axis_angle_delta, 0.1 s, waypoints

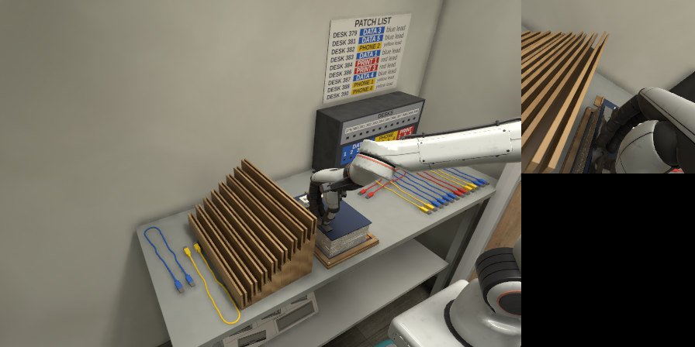R 445 231 124, 3 1 -100, 100 -9 3, 13, tips 21 49 176, 34 82 177, 9 84 176, -14 59 85, -30 57 77. Base. Camera -99 695 705, 76 -37 -53, -45 -89 -1

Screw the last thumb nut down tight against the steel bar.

position: 0.0 0.0 -0.1; rotation: -0.02 0.00 -1.00 29.5; gripper: 0.8; thumb: 0.1 0.3 -0.1; index: -0.1 -0.1 0.0; middle: 0.0 0.1 0.1; ring: 0.0 0.0 0.0; little: 0.2 0.0 0.0
base: 0.0 0.0 0.0
